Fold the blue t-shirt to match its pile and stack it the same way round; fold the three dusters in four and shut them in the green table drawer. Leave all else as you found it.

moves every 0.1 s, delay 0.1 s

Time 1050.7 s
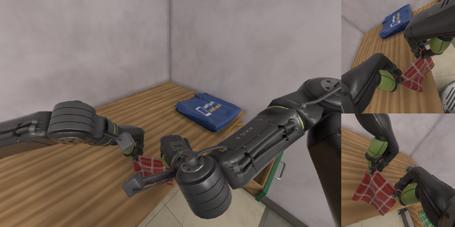C537 R498590309485595526481471594000t514536624i521547625m504548625r487547622l472549609e580536303 L478589312507599492455496411000t515465624i521451625m505453625r487453622l472451609e390557282 E500536

hold
hold
B502499494
B504498482
B507497469
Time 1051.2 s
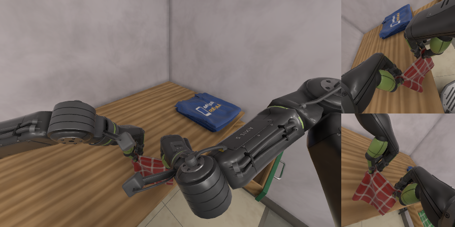C537 R498589310485595526482471594000t514536624i521547625m504548625r487547622l472549609e581536304 L478589312508599492455496411000t515465624i521451625m505453625r487453622l472451609e390557282 E500536

B510496458
B513495447
L502500499 B515494438
B516493431
B517492427
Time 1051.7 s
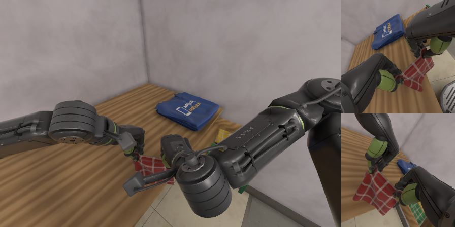C537 R498590310485595526482471594000t514536624i521547625m504548625r487547622l472549609e581536303 L478589313508599492455496411000t515465624i521451625m505453625r487453622l472451609e390557282 E500536

B517492424
B517492423
B517491424
B517492428
B515493434
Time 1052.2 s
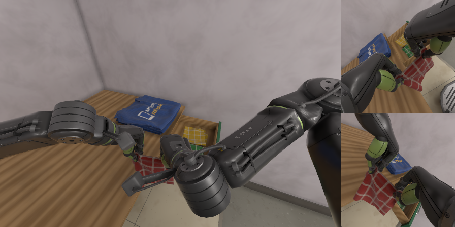C537 R497589310485595527482471594000t514536624i521548625m504548625r487547622l472549609e579536305 L477589313507599492455496411000t515465624i521451625m505453625r487453622l472451609e388558283 E500536

B514495442
B512496451
Li497524487 B509497462
B506498474
B503499487
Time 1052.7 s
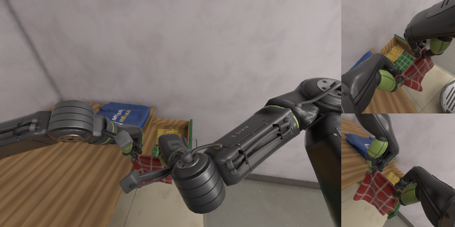C537 R496590311485595526481471594000t514536624i521548625m504548625r487547622l472549609e577536305 L476589314507599492455496411000t515465624i521451625m505453625r487453622l472451609e387558282 E500536

hold
hold
hold
hold
hold
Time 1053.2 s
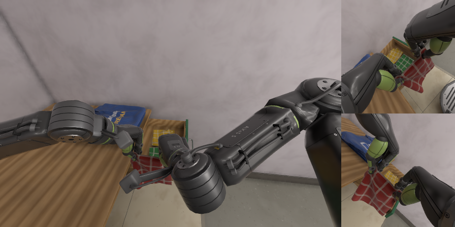C536 R496590311485595526481471594000t514536624i521548625m504548625r487547622l472549609e578537306 L476589314507599492455496411000t515465624i521451625m505453625r487453622l472451609e387558283 E500536

hold
hold
hold
hold
hold
